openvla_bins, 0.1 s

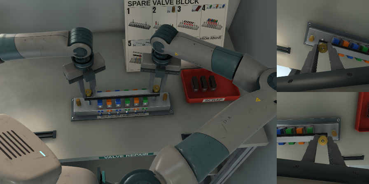R 66 -15 1137, -5 55 83, 100 9 0, 27. L -182 0 1111, -5 56 83, 86 -39 32, 26. Base. Camera 1854, 5 -56 -83

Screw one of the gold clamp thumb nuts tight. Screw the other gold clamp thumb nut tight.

129 128 128 127 151 165 34 128 128 128 126 152 164 35 128 128 128
